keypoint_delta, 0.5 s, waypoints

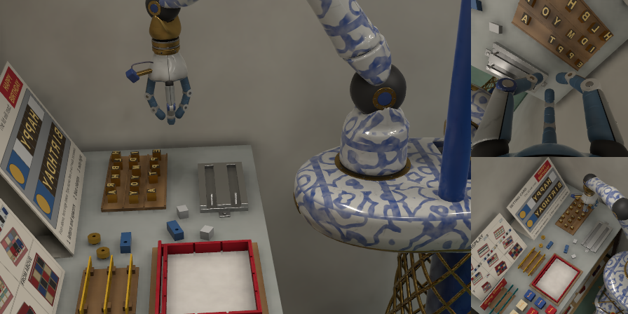R -156 688 1555, 1 100 -1, -15 1 99, 25, tips 0 -21 147, 18 10 147, -18 10 147. Base. Camera 851, -1 46 89, 100 2 0

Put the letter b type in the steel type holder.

R448530485474500509523499493i500500500m500500500
